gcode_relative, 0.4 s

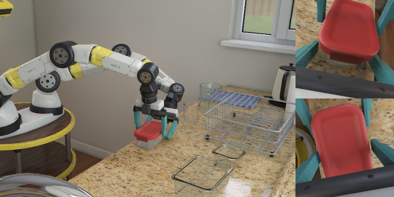R 722 135 59, -2 17 -99, 99 12 0, 110. L 714 190 20, 10 -86 -50, -99 -12 0, 110. Camera 1434 -1044 649, -50 81 -31, 84 54 3

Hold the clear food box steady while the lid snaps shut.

T1 G91 G1 X-3.0 Y-2.8 Z34.6
T2 G91 G1 X-1.6 Y10.9 Z16.6
